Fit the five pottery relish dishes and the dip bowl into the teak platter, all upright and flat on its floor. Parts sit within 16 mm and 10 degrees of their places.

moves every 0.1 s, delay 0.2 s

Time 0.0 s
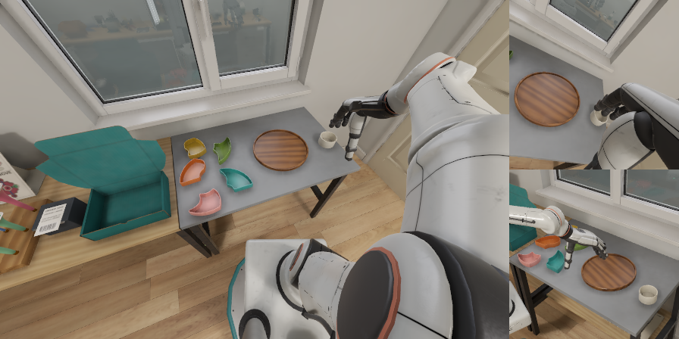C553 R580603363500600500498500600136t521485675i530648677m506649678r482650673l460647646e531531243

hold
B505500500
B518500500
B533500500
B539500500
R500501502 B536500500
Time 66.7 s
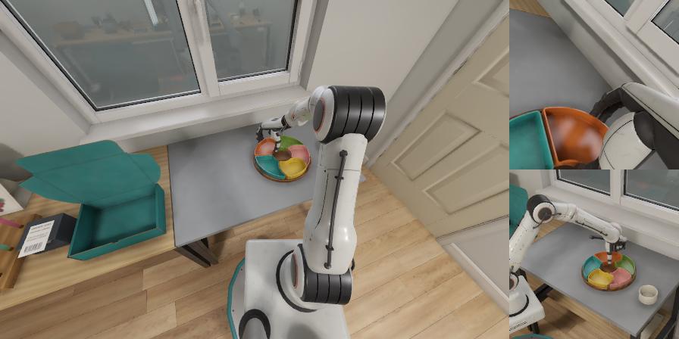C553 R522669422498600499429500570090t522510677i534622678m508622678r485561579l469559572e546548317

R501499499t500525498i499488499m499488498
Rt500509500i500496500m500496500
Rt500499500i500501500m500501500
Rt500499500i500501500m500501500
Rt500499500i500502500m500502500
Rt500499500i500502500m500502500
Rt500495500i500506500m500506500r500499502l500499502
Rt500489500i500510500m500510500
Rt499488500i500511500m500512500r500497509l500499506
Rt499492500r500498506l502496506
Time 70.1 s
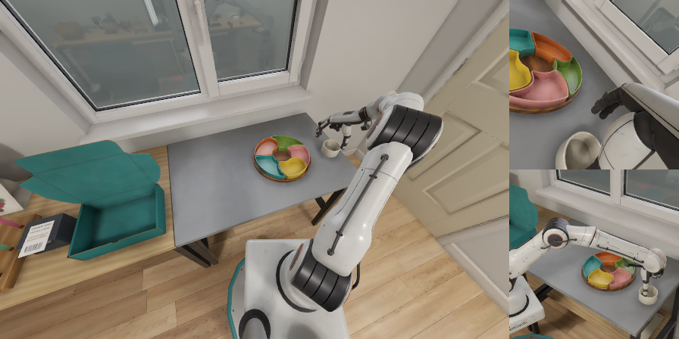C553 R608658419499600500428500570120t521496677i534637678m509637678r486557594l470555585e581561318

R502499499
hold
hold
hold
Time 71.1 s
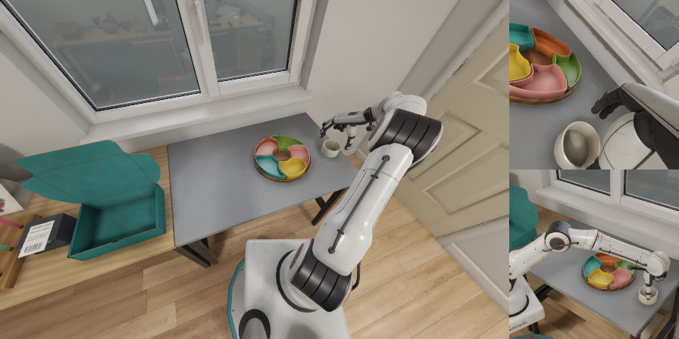C553 R611659419500600500428500570120t521496677i534637678m509637678r486557594l470555585e583562319

R498513497501500499500
R498517498t500505500i500495500m500495500
R499515498t500505500i500495500m500495500
R500511499t500505500i500495500m500495500
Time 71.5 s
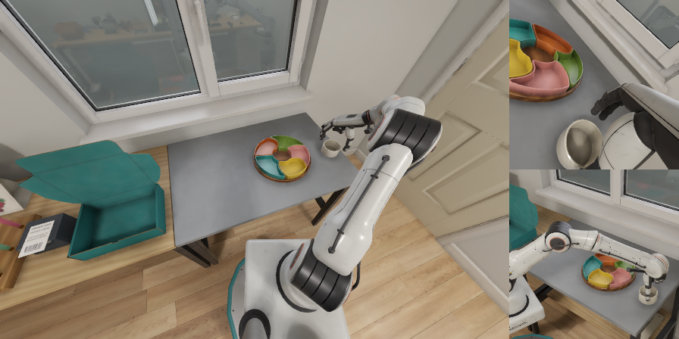C553 R610664419501600500428500570110t521501677i534632678m509633678r486557594l470555585e583563319

R500506499t500504500i500495500m500495500
Rt500504500i500495500m500495500
Rt500504500i500495500m500495500
R499499499t500504500i500495500m500495500
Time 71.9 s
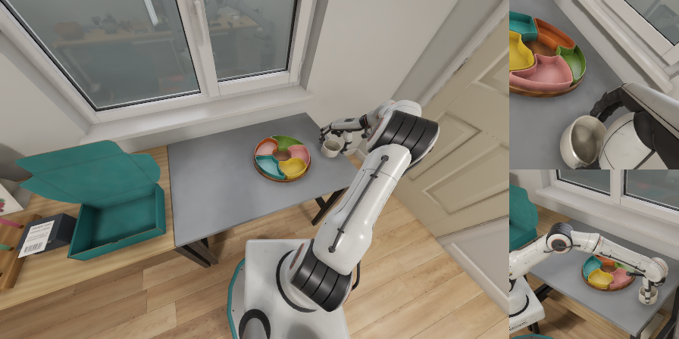C553 R610667419501600500428500570099t521506677i534626678m509627678r486557594l470555585e583564320

Rt500504500i500495500m500495500
Rt500504500i500495500m500495500
Rt500504500i499500500m500495500
Rt499500500i500499500m501500500
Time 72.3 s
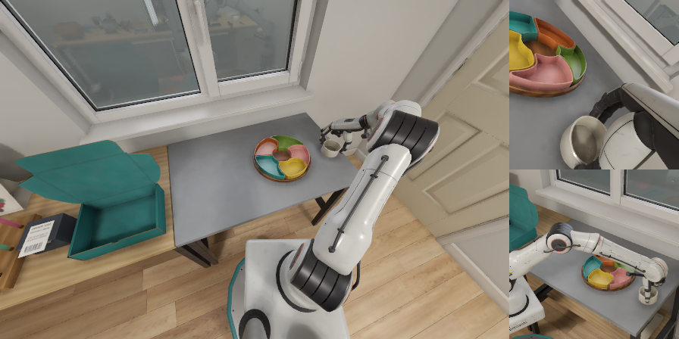C553 R610668419501600501428500570089t521510677i534620678m509620678r486557594l470555585e583564320

Rt500512500i499494500m500495499r500500498l500500498
Rt501524498i499488499m500490498r500500496l501500496
Rt502533497i499484499m500485497r500500496
Ri499484499r500500496l501501496
Rt502533496i499482499m500483497r500500496l501501496
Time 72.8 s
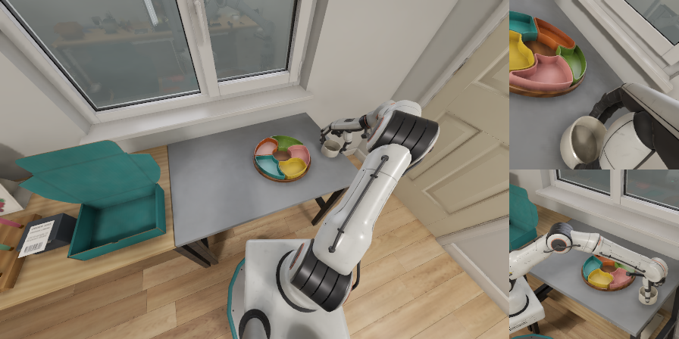C553 R610668419501600501428500570086t521512677i534619678m509619678r486557590l470555581e583564320

Rr500501496
Rr500501496l501501497
R499497499r500501496l500501497
R499490499
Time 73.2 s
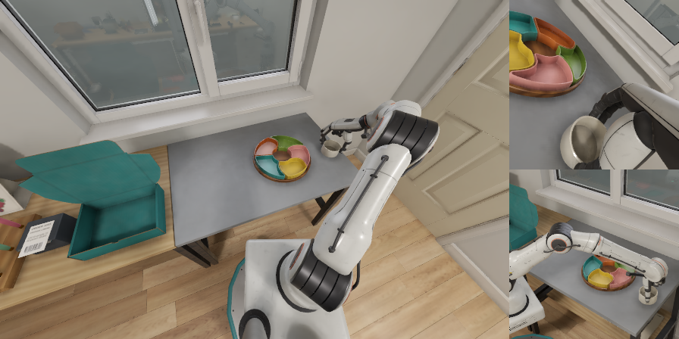C553 R610668419501600500428500570085t521512677i534619678m509619678r486557586l470557577e583564320

R498480499t503533496r500501496l500501497
R494468498
R486460496
R472466494r499502498l500501499
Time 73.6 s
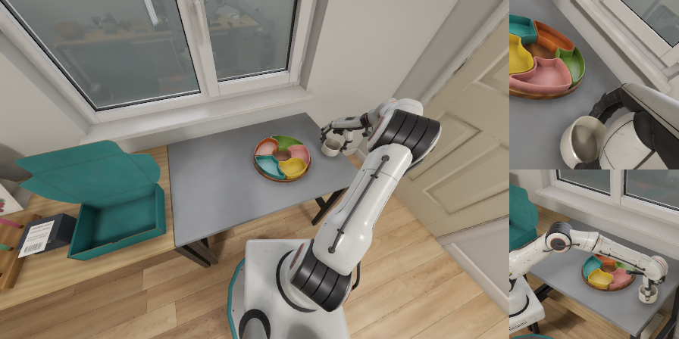C553 R609660418501600501428500570085t521512677i534619678m509619678r486558581l470558574e581561317

R459476491
R452489490
R450495489r500502499
R449498489
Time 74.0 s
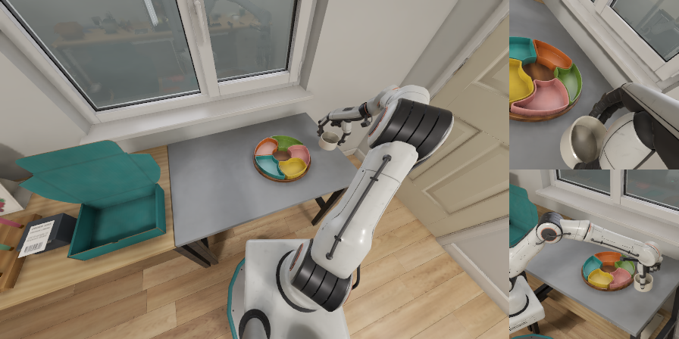C553 R596650416501600501428500570085t522512677i534619678m509619678r486560580l469559573e572549311

R451498489
R451498489
R449499488
R449499488
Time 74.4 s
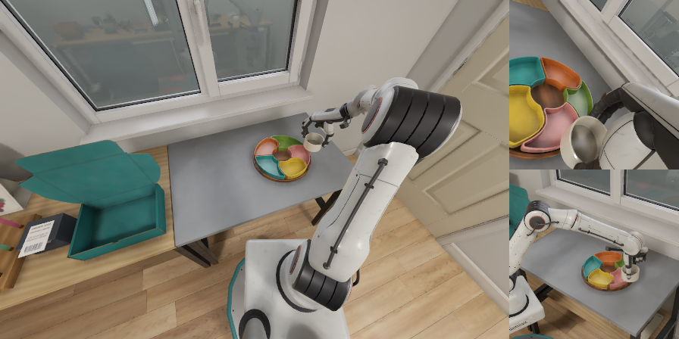C553 R572649411501600501428501570085t522512677i534619678m509619678r486561579l469559573e561542304

R451500489
R453502490
R457504490
R469507492500499501500
